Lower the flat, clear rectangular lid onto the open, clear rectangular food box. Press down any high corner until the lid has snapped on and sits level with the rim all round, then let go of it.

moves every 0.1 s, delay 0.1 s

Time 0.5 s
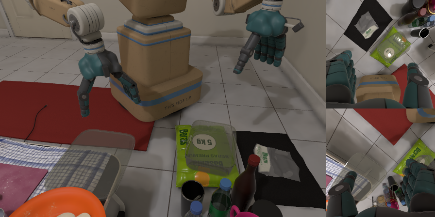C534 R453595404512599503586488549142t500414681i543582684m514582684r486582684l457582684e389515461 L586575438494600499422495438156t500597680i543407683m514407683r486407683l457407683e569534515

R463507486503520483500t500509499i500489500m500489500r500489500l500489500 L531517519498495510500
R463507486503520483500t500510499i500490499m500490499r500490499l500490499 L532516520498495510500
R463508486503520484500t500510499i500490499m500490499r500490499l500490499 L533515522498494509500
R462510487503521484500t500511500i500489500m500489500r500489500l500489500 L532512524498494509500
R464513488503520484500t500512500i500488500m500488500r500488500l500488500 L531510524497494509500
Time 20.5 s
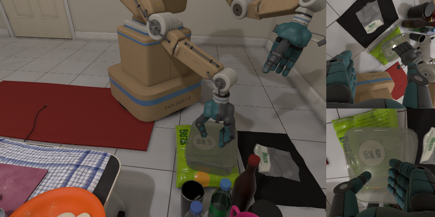C534 R556650424500600500596500473050t500458680i543534683m514534683r486534683l457534683e498549472 L614587458467594488439469427156t500597680i543407683m514407683r486407683l457407683e598541537

Ri500504501m500504501r500504501l500504501
Rt500505500
R499497501500500500500t500501500i500509501m500509501r500509501l500509501
R497494502t500495500i500516501m500516501r500516501l500516501
R496489504t500486500i500519500m500520500r500521500l500522500
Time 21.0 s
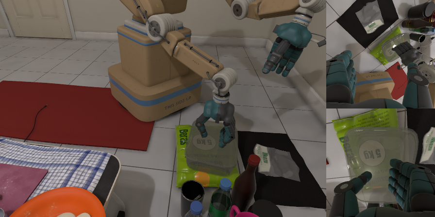C534 R555650424499600500596501473057t500459680i543542684m514542684r486542684l457542684e496551473 L614588457467594488439469427156t500597680i543407683m514407683r486407683l457407683e598541537

R493476506t500481500i500516500m500516500r500517500l500518500
R491464509t500478500i500514500m500515500r500515500l500515500
R487458513t500478500i500514500m500514500r500514500l500514500
R483454517t500478500i500516500m500516500r500516500l500516500
R484459516t500478500i500517500m500517500r500517500l500517500
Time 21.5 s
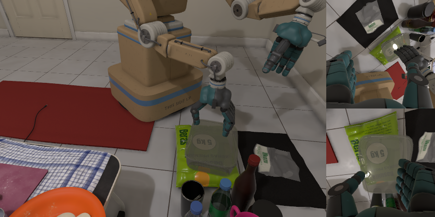C534 R550633428501600499596499473102t500436681i543564684m514564684r486564684l457564684e487559481 L614587458467594488439469427156t500597680i543407683m514407683r486407683l457407683e598541538

R487469512t500481500i500518500m500518500r500518500l500518500
R492483507t500481500i500517500m500517500r500517500l500517500
R497493503t500485501i500514500m500514500r500514500l500514500
Ri500510499m500510499r500510499l500510499
Rt500493499
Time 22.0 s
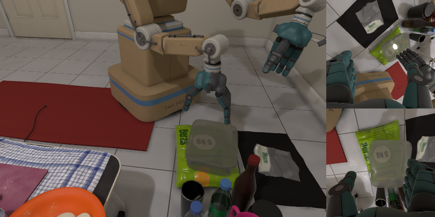C534 R546623433500600500596500473154t500410682i543589684m514589684r486589684l457589684e482563487 L614587457467594488439469427156t500597680i543407683m514407683r486407683l457407683e598541537

Rt500495499
hold
hold
hold
hold
hold
